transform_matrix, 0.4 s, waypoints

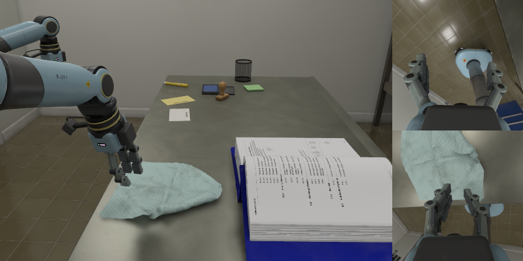R 291 -426 84, 31 3 -95, -87 -39 -30, 26. L 500 241 93, 0 0 -100, 0 -100 0, 104. Camera -109 -965 478, 69 60 -40, 65 -76 0
right matrix: 0.378 -0.871 0.312 0.291 -0.921 -0.389 0.029 -0.426 0.096 -0.299 -0.950 0.084; gripper: 0.026
left matrix: 1.000 0.000 0.000 0.500 0.000 -1.000 0.001 0.241 0.000 -0.001 -1.000 0.093; gripper: 0.104

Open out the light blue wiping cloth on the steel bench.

right matrix: 0.729 -0.666 0.157 0.350 -0.680 -0.731 0.052 -0.448 0.080 -0.145 -0.986 0.092
left matrix: 1.000 0.000 0.000 0.500 0.000 -1.000 0.000 0.241 0.000 0.000 -1.000 0.093
